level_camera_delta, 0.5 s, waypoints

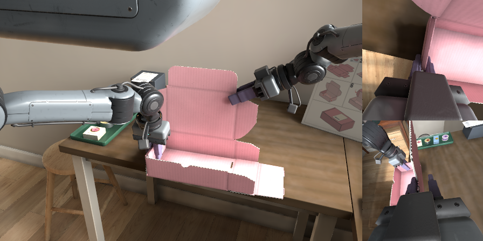R 150 371 822, -84 49 24, 29 3 96, 30. L -82 536 776, 4 97 22, 96 2 -29, 13. Base. Camera 1289, 0 48 88, 100 1 0

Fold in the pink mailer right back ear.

R578495473494532499470 L499503498500501502487 B500500500
